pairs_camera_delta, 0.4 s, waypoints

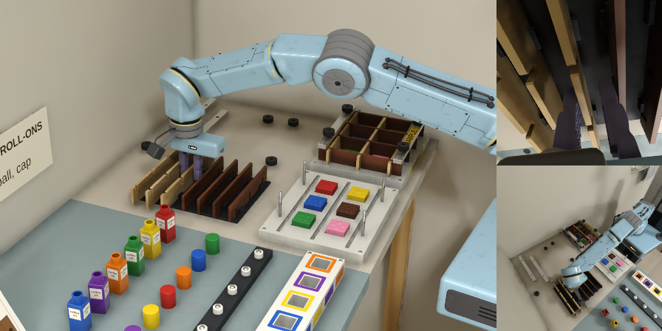R -123 11 1677, -1 87 48, 92 20 -35, 18. Camera 855, 1 -88 -48

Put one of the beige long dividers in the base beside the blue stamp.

position x=+0 y=+0 z=+0 rotation rx=-0.2 ry=-0.2 rz=-0.1 grip=-18
